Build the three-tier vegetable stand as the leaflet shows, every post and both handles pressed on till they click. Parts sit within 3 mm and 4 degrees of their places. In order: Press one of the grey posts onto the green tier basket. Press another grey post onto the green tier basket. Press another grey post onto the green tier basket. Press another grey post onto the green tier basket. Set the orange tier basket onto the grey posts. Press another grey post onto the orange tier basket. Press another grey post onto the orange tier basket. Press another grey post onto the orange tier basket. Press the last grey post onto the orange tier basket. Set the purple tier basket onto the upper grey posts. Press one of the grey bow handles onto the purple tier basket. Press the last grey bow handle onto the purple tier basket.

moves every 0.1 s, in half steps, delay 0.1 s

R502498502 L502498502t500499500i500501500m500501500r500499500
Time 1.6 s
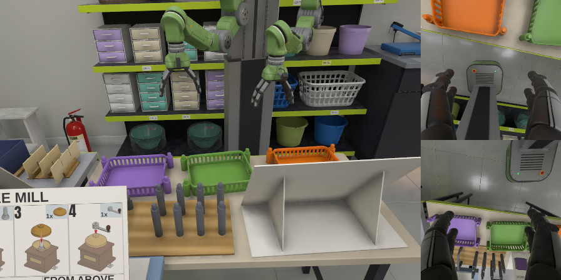C530 R465588504500600500598500517126t518426647i518574647m482574647r482426647e507553563 L557601502500600500402500482126t518574647i518426647m482426647r482574647e596554567

L504498504500496500500t500494500i500506500m500506500r500494500
L508500503500492500500t500488500i500512500m500512500r500488500
L517500506502484502500t500489500i500511500m500511500r500489500
L523500509502476502500t500491500i500511500m500511500r500489500
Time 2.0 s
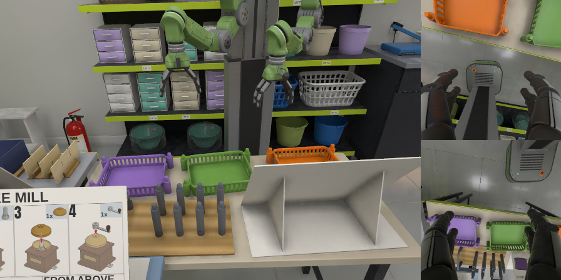C530 R466588504500600500598500517126t518426647i518574647m482574647r482426647e507553563 L558601502500600501402500478113t518565647i518436647m482436647r482565647e597554567

L529500509502470502500t500494500i500511500m500511500r500489500
L533500510504466502500t500495500i500511500m500511500r500489500
L535500510506464501500t500495500i500511500m500511500r500489500
L535500510504464502500t500493500i500511500m500511500r500489500
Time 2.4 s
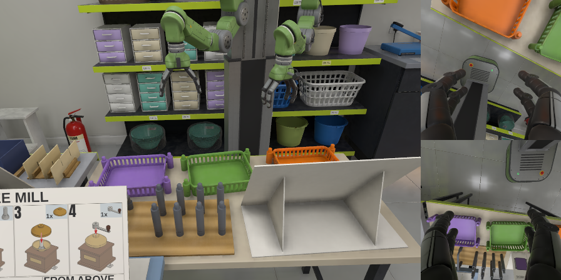C530 R466588504500600500598500517126t518426647i518574647m482574647r482426647e507553563 L565601504498600503410499456091t518556647i518449647m482449647r482551647e600555569

L535500510504464502500t500492500i500511500m500511500r500489500
L533502510504464502500t500492500i500511500m500511500r500489500
L533502510504462502500t500491500i500512500m500512500r500488500
L536502512504462500500t500491500i500512500m500512500r500488500
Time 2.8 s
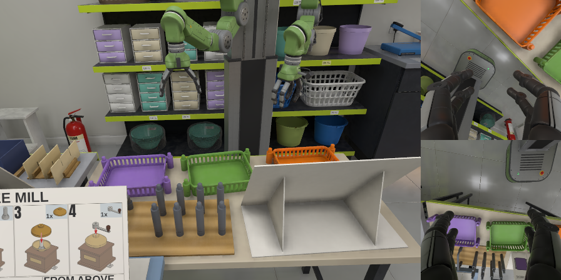C530 R466588504500600500598500517126t518426647i518574647m482574647r482426647e507553563 L572602506495600505426500432068t518546647i518462647m482462647r482538647e603556572

L536500512506464499500t500492500i500511500m500511500r500489500
L533500510504464502500t500489500i500506500m500506500r500494500
L533500510504464502500t500488500i500504500m500504500r500496500
L535502510504464502500t500498499i500503499m500503499r500497499
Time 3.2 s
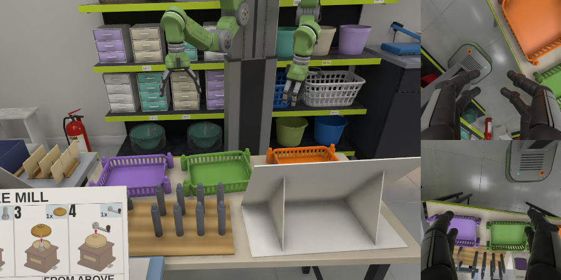C530 R466588504500600500598500517126t518426647i518574647m482574647r482426647e507553563 L579602508492599507449502414044t518534647i518473647m482473647r482527647e605558575

L535500510504464502500t500492498i500515496m500515496r500485496
L533500510504464502500t500496500i500501500m500501500r500499500
L533500510504464500500i500497501m500497501r500503501e508496515
L535500510504464502500t500499501e508494515
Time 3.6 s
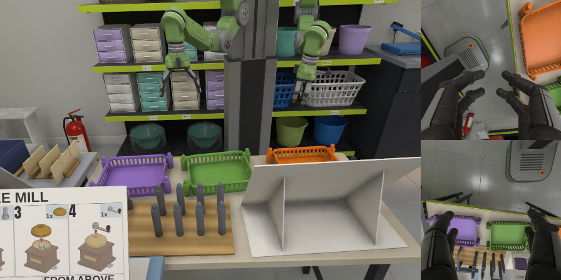C530 R466588504500600500598500517126t518426647i518574647m482574647r482426647e507553563 L586602510488599507474504403030t518526646i518480646m482480646r482520646e607559578

L536502512506464501500
L534502512506464501500
L533500510504464502500
L533500510504464500500
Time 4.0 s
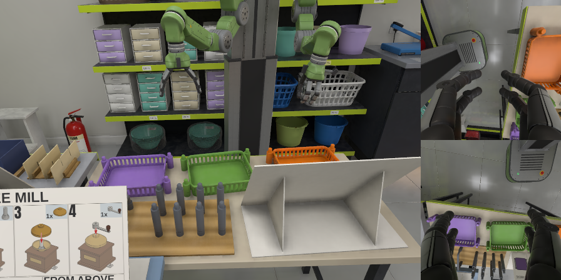C530 R466588504500600500598500517126t518426647i518574647m482574647r482426647e507552563 L594602512485599508502508400034t518525647i518475647m482475647r482525647e609559581

L533500510502464502500
L534502512500464502500
L536502512498464502500
L534500512498464504500
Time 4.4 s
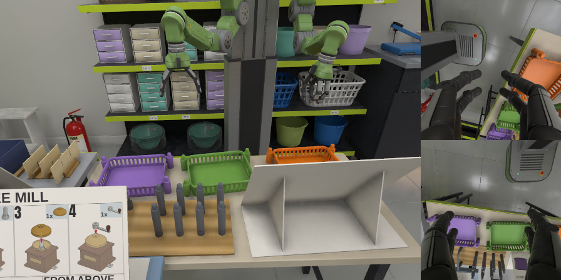C530 R466588504500600500598500517126t518426647i518574647m482574647r482426647e507552563 L601603514482598504529509405034t518525647i518475647m482475647r482525647e610561585

L534500512498464504500
L533500510498464504500
L535502510498464504500
L533502510498464504500
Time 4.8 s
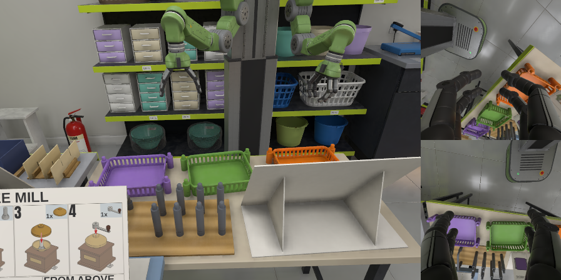C530 R466587504500600500598500517126t518426647i518574647m482574647r482426647e507552563 L608603515478597497554510416034t518525647i518475647m482475647r482525647e609563590

L534500512498464504500
L534500512498464502500
L533500510498464504500
L533502510498464504500
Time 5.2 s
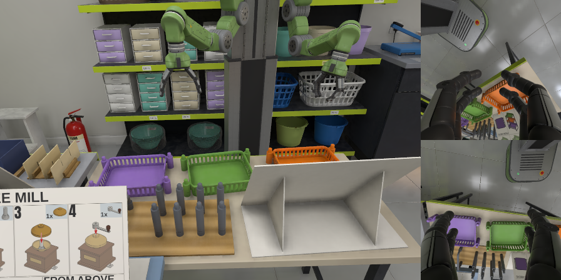C530 R466587504500600500598500517126t518426647i518574647m482574647r482426647e507552563 L616603517477597489575511434034t518525647i518475647m482475647r482525647e608566594

L534502512498464504500
L534500512498464504500
L533500510500462504500
L531502511500464502500
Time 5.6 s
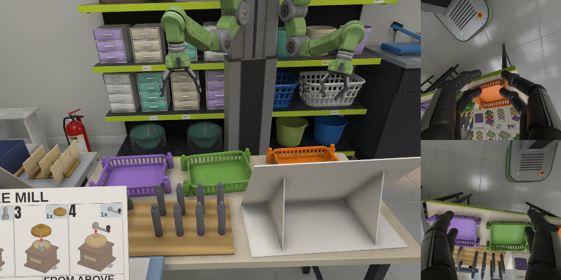C530 R466587504500600500598500517126t518426647i518574647m482574647r482426647e507552563 L623603519477596482589514457034t518525647i518475647m482475647r482525647e606567596

L531502511498464502500
L533500510498464504500
L534500512498464504500
L534502512498464504500
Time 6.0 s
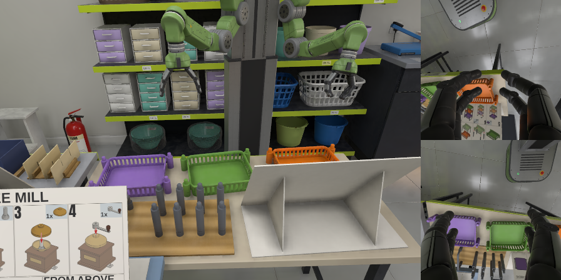C530 R466587504500600500598500517126t518426647i518574647m482574647r482426647e507552563 L631604521480595475597516483034t518525647i518475647m482475647r482525647e604569598

L531502511498464504500
L529500509498466502500
L523500507498472502500
L517500506500482502500
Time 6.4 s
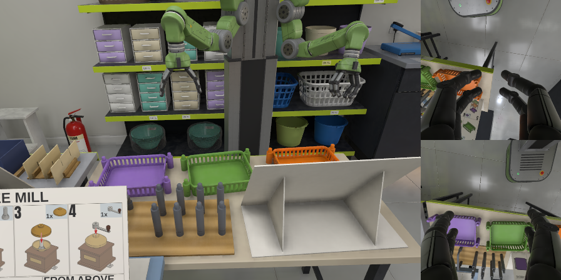C530 R466587504500600500598500517126t518426647i518574647m482574647r482426647e507552563 L637604523485594469598519509034t518525647i518475647m482475647r482525647e601570599

L511500505500490500500
L506500503500494500500
L502500502500496500500
hold
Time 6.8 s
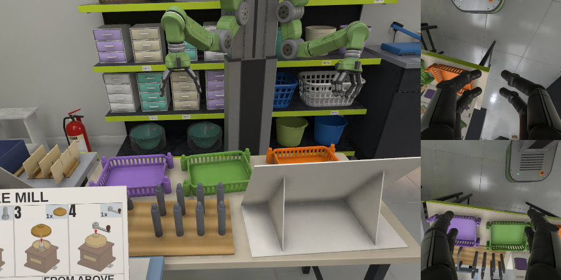C530 R466587504500600500598500517126t518426647i518574647m482574647r482426647e507552563 L639604524486594468597520517034t518525647i518475647m482475647r482525647e600570599

hold
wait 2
B501499499
B506493496
B515484490
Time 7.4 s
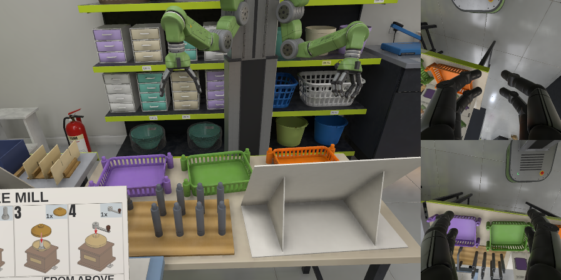C530 R466587504500600500598500517126t518426647i518574647m482574647r482426647e506552563 L639604523487594468597520517034t518525647i518475647m482475647r482525647e600570599

B525473484
L493500491 B533464480
B538459477
R493506493 B539458475
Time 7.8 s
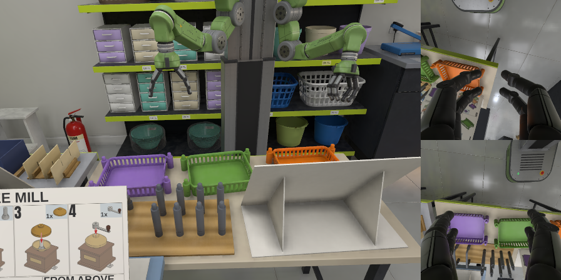C530 R453587498500600499599500513126t518426647i518574647m482574647r482426647e496553553 L628604509485593468597520513034t518525647i518475647m482475647r482525647e591570586

B537459476
B532465479
B524473484
B515483490
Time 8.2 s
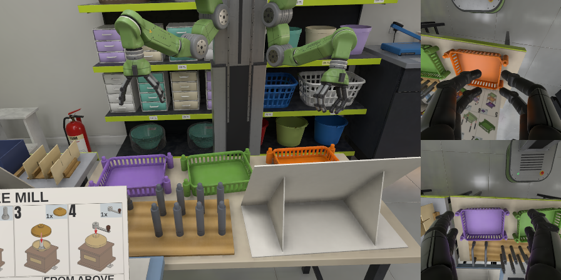C530 R430588484501600501600499506126t518426647i518574647m482574647r482426647e478552539 L605604484483594470598519506034t518525647i518475647m482475647r482525647e575570564

hold
hold
hold
hold
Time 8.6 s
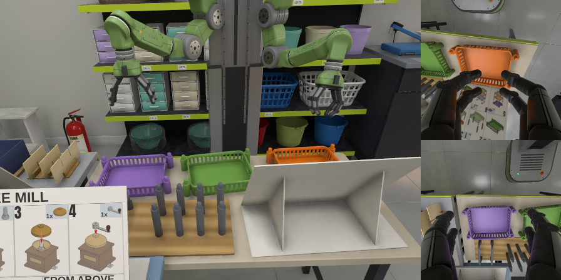C530 R425588483500600500600500504126t518426647i518574647m482574647r482426647e474552537 L600604479483594470598519504034t518525647i518475647m482475647r482525647e571570560

hold
hold
hold
hold
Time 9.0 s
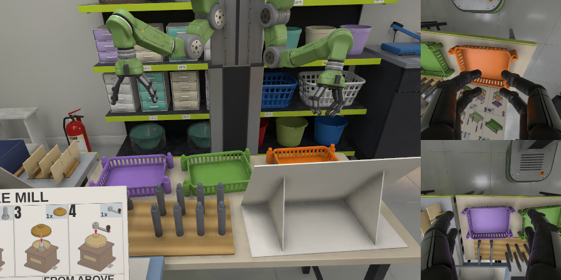C530 R425587483500600500600500504126t518426647i518574647m482574647r482426647e474552536 L600604480482594470598520504034t518525647i518475647m482475647r482525647e572570560

hold
R504498501
R509504485498498500500t500506500i500494500m500494500r500506500
R515510463496498499500t500512500i500489500m500489500r500511500e496510491
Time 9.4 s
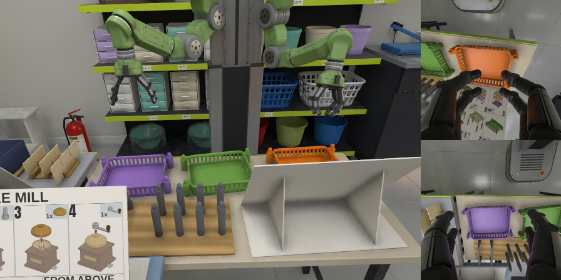C530 R425588483500600500600500504126t518426647i518574647m482574647r482426647e474553536 L600604480482594470598520504034t518525647i518475647m482475647r482525647e571570560

R524518438492498500500t500511500i500489500m500489500r500511500e494508485
R530524422489496499500t500509499i500490499m500490499r500510499e494514477 Le500500500
R534526413487494499500t500506500i500489500m500489500r500511500e490524469 Le500496500
R537526410485494500500t500505500i500489500m500489500r500511500
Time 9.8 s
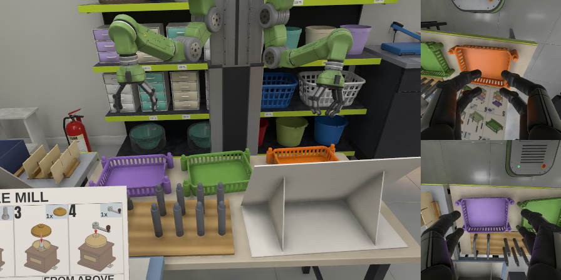C530 R430591471501600495600500507105t518439647i518560647m482560647r482440647e472555532 L600604479483594470598520504034t518525647i518475647m482475647r482525647e572570560

R537526408485496500500t500505500i500488500m500488500r500512500
R537526408485496500500t500507500i500489500m500489500r500511500
R537528408485494498500t500508500i500489500m500489500r500511500
R537528408485494498500t500508500i500488500m500488500r500512500
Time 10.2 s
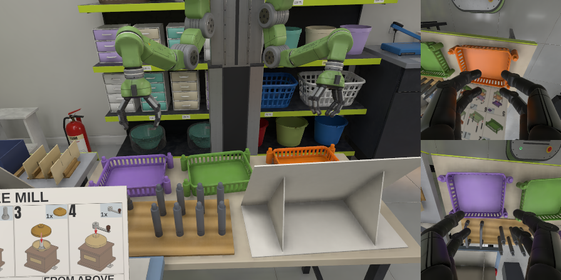C530 R438598450501599487599500510083t518447647i518546647m482546647r482454647e470560523 L600604480482594470598520504034t518525647i518475647m482475647r482525647e571570560

R537526410485496500500t500509500i500488500m500488500r500512500
R537526410484496500500t500509500i500488500m500488500r500512500
R537526408483494498500t500509500i500489500m500489500r500511500
R537526410485494498500t500511500i500494500m500494500r500505500
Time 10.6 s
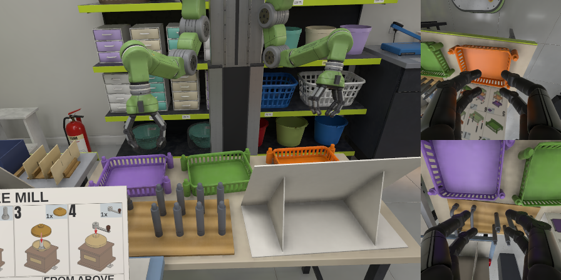C530 R446604429503597478599500514058t518458647i518532647m482532647r482468647e469563513 L600604479483594470598520504034t518525647i518475647m482475647r482525647e571570560

R536524413485496498500t500512500i500496500m500496500r500504500
R533524418485496500500t500502499i500497499m500497499r500503499
R522524441489496499500t500507498i500486496m500486496r500515496
R513522468491498498500t500503500i500499500m500499500r500501500
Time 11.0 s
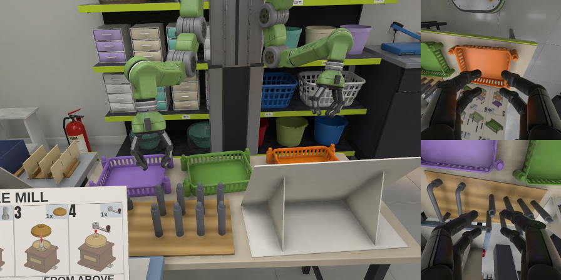C530 R454610409506595470598500518039t518470647i518525647m482525647r482474647e470561502 L600604479483594470598520504034t518525647i518475647m482475647r482525647e571570560

R507514488i500503501m500503501r500497501
Rt500501500i500501500m500501500r500499500
Rt500502501i500503501m500503501r500497501
R499498502t500502500
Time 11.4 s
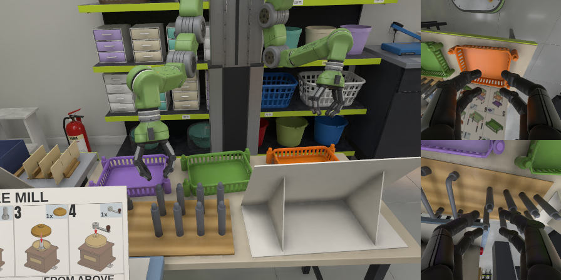C530 R456613404507594467598500519033t518473646i518523646m482523646r482477646e470561500 L600604480482594470598520504034t518525647i518475647m482475647r482525647e571570560

Ri500503501m500503501r500497501
hold
hold
hold
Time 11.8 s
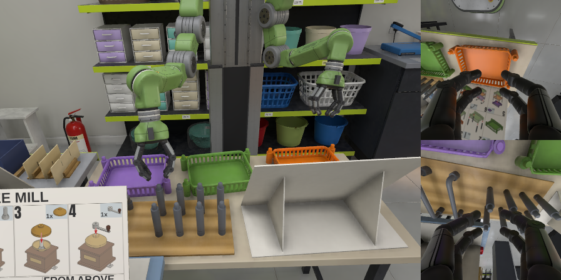C530 R456613404507594466598500519033t518475646i518525647m482525647r482475647e470561500 L600604479482594470598520504034t518525647i518475647m482475647r482525647e571570560

hold
R499516496500498502500
R500538490t500502500i500498500m500498500r500502500
R503546487t500504499i500493498m500493498r500507498
R503542487t500501500i500497500m500497500r500503500
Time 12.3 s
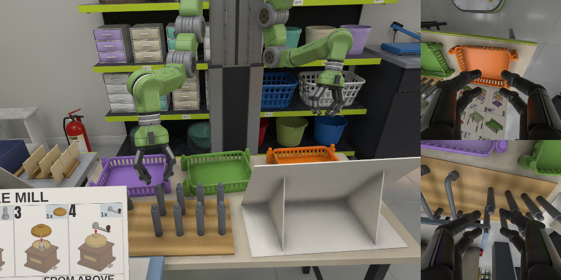C530 R455618403506594467598500520033t518476646i518525647m482525647r482475647e470561499 L600604480482594470598520504034t518525647i518475647m482475647r482525647e571570560

R503538487t500505500i500494500m500494500r500506500
R502532491t500510501i500491501m500491501r500509501
R501516498i500495500m500495500r500505500
Rt500499500i500499500m500495500r500505500
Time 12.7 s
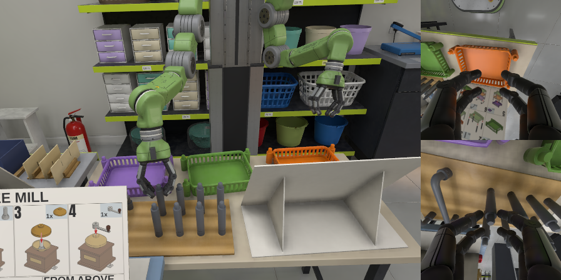C530 R456627400506594467598500520019t518482646i518518647m482517647r482483647e469561496 L600604479482594470598520504034t518525647i518475647m482475647r482525647e571570560

R500500502t500507497i500486495m500490496r500510496
Rt500518491i500470486m500475487r500525487
Rt500529484i500460475m500465477r500535477
Rt500531482i500459473m500470478r500530478
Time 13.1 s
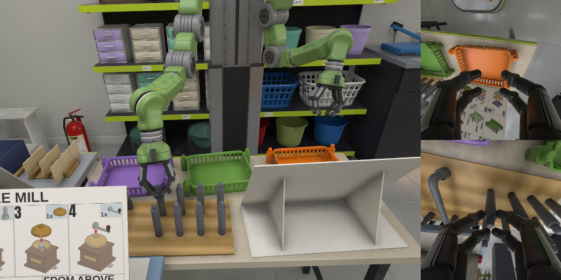C530 R456627400506594467598500520016t518483647i518516647m482506643r482494643e469561496 L600604480482594470598520504034t518525647i518475647m482475647r482525647e571570560

Rt500531483i500458473m500470479r500530479
Rm500470479r500530479
Ri500458472
hold
R500486502
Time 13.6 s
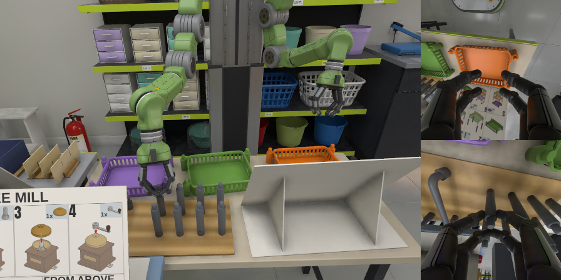C530 R456627400506594467598500520014t518485646i518515646m482505642r482495642e469561496 L600604480482594470598520504034t518525647i518475647m482475647r482525647e571570560

R503464503
R516452515500496500500
R537452534500492500500
R558456551500490500500
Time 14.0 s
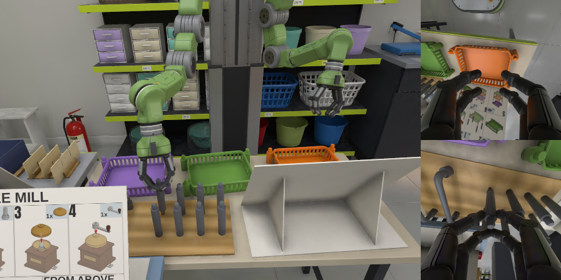C530 R457621401507594466598501521014t518485646i518515646m482505642r482495642e470561498 L600604479483594470598520504034t518525647i518475647m482475647r482525647e571570560

R571460561500488500500
R576464565502486500500
R577468567502486500500
R579474569502486500500
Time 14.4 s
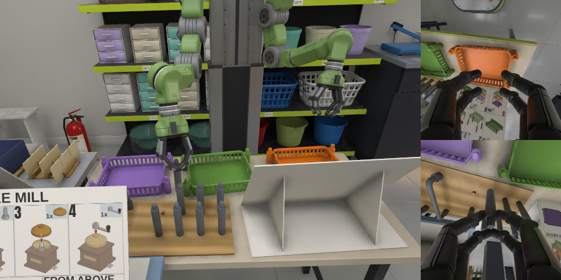C530 R471612413509594467596501529014t518485646i518515646m482505642r482495642e476566510 L600604480482594470598520504034t518525647i518475647m482475647r482525647e571570560

R582482570501486498500
R580490571501488498500
R580498571502488500500
R582500570502488500500
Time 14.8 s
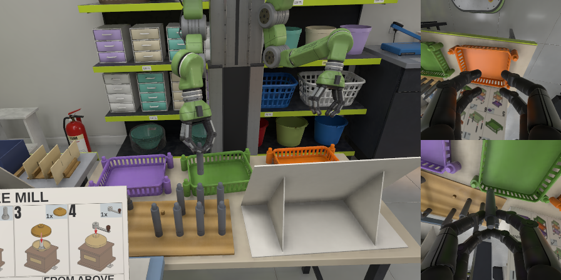C530 R489608428512594468592501538014t518485646i518515646m482505642r482495642e481569523 L600604479482594470598520504034t518525647i518475647m482475647r482525647e571570560

R582502570502486500500
R582502570501484498500
R580500571500484498500
R580500573500486498500
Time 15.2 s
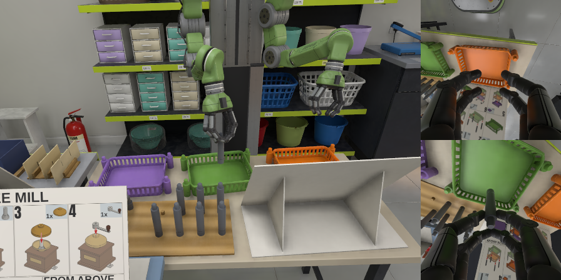C530 R507608443515594470588501547014t518485646i518515646m482505642r482495642e482571535 L600604480482594470598520504034t518525647i518475647m482475647r482525647e571570560

R580500573501488498500
R580500571502486500500
R577500567502486500500
R564506556501490498500
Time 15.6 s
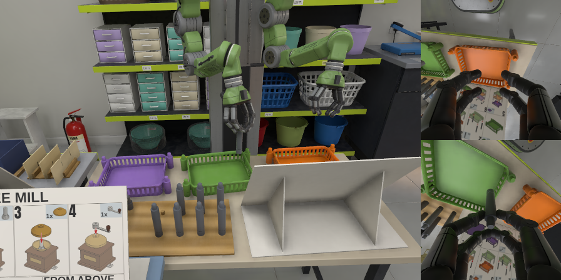C530 R524608458518594471583501555014t518485646i518515646m482505642r482495642e481571543 L600604480482594470598520504034t518525647i518475647m482475647r482525647e571570560

R540516537501492498500
R519518520
hold
hold
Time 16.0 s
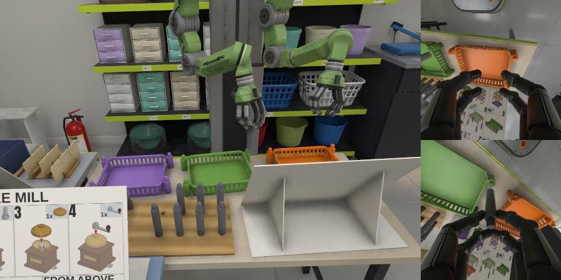C530 R534611467520594473580501560014t518485646i518515646m482505642r482495642e479572545 L600604480482594470598520504034t518525647i518475647m482475647r482525647e571570560

R500498502
hold
R496500507
R488502517
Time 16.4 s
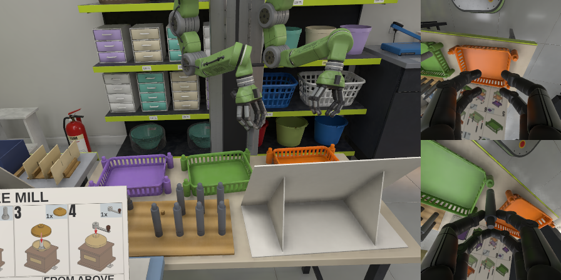C530 R534611467520594473580500560014t518485646i518515646m482505642r482495642e479572545 L600604480482594470598520504034t518525647i518475647m482475647r482525647e571570560

R486502518
R492502510
R497508505
R500512502
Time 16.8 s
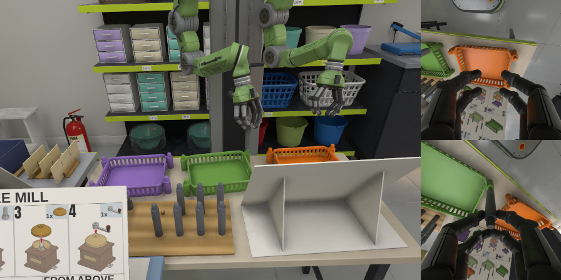C530 R532612470520594473580500560014t518485646i518515646m482505642r482495642e477572548 L600604480482594470598520504034t518525647i518475647m482475647r482525647e571570560

R500516500
R500518500
R499514502
hold
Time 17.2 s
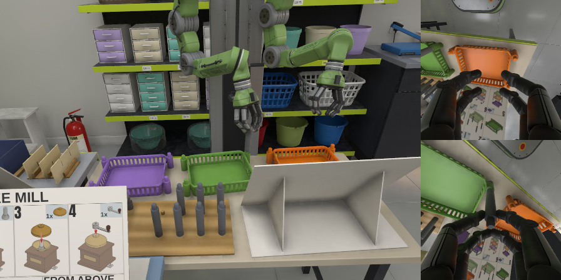C530 R532615470520594473580500560014t518485646i518515646m482505642r482495642e477572549 L600604480482594470598520504034t518525647i518475647m482475647r482525647e571570560

hold
hold
R500506500
R500512500
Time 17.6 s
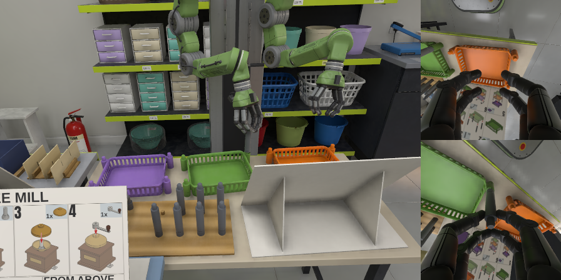C530 R532616470520594473580500560014t518485646i518515646m482505642r482495642e477572549 L600604480482594470598520504034t518525647i518475647m482475647r482525647e571570560

R500514500
R499516502
R499522502
R499526502
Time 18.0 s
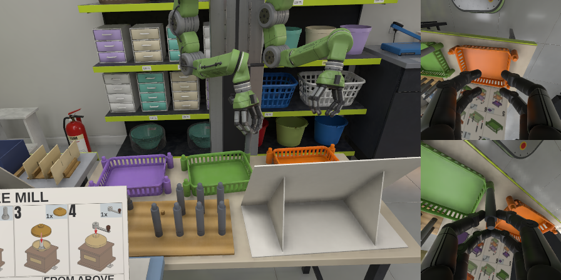C530 R532617470520594472580500560014t518485646i518515646m482505642r482495642e477573549 L600604480482594470598520504034t518525647i518475647m482475647r482525647e571570560

R498528500
R500532500
hold
hold
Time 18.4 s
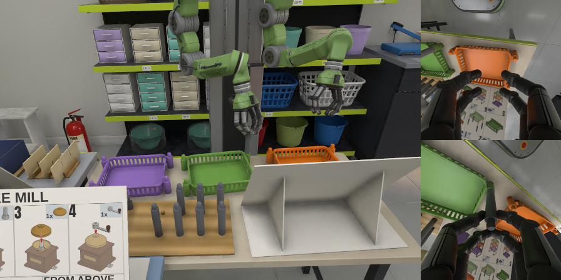C530 R532618470520594472580501560014t518486645i518516645m482505642r482495642e477573549 L600604480482594470598520504034t518525647i518475647m482475647r482525647e571570560

hold
R497514503
R497500505
R500492502
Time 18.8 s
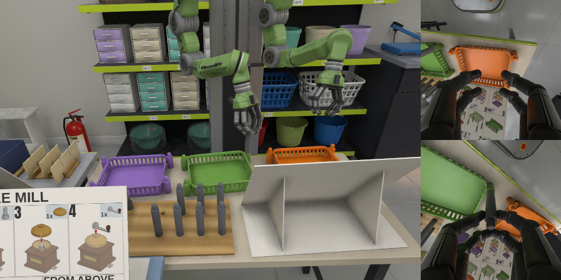C530 R532617470520594473580500560014t518485645i518516645m482505642r482495642e477573549 L600604480482594470598520504034t518525647i518475647m482475647r482525647e571570560

R500490500
R500490502
hold
hold
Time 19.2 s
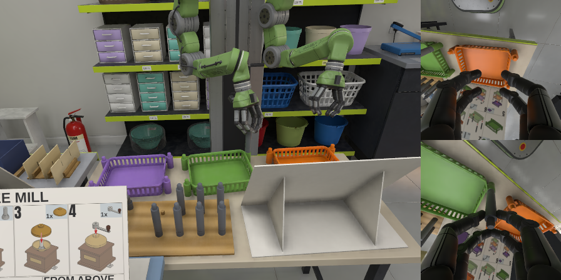C530 R532616470520594473580500560014t518485646i518516646m482505642r482495642e477573549 L600604479482594470598520504034t518525647i518475647m482475647r482525647e571570560

hold
Rt500529484i500459475m500471480r500529480
R500504500t500515494i500478491m500485492r500515492
R498510500t500499500i500499500m500499500r500501500
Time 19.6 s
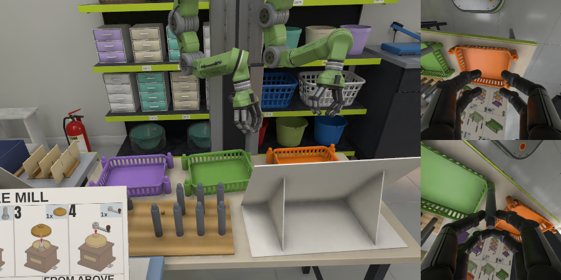C530 R532616470521594473580500560014t519485646i518516646m482505642r482495642e477573549 L600604480482594470598520504034t518525647i518475647m482475647r482525647e571570560

Ri500501500m500501500r500499500
Rt500499500m500501500r500499500
Rt500498499i500501499m500501499r500499499
Rt500497500i500502500m500502500r500498500
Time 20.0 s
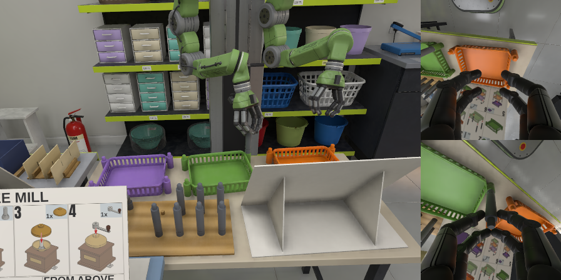C530 R532617470520594473580500560019t518483646i518519647m482507643r482493643e477573549 L600604480482594470598520504034t518525647i518475647m482475647r482525647e571570560

Rt500492500i500507500m500513502r500487502
R499494502t500494501i500508500m500514503r500486503
R496476507i500505500m500513503r500487503
R491458513i500501500
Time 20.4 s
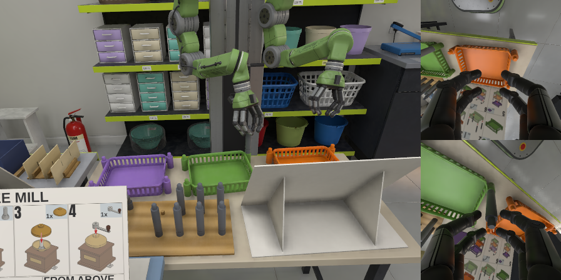C530 R532616470520594473580500560033t518476646i518525646m482519645r482481645e476573549 L600604480482594470598520504034t518525647i518475647m482475647r482525647e571570560

R489446515500502500500m500504501r500496501
R486440510500506500500
R470450481500508500500m500502500r500498500
R449468447500512500500
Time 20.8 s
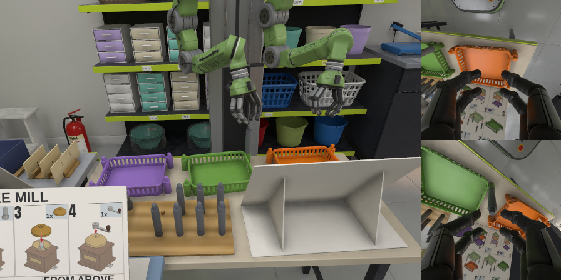C530 R529604472520594472581500558034t518475646i518525646m482524646r482476646e476571550 L600604480482594470598520504034t518525647i518475647m482475647r482525647e571570560

R438484427500514500500
R435494421500516502500
R433498422500516502500
R431498422498514500500
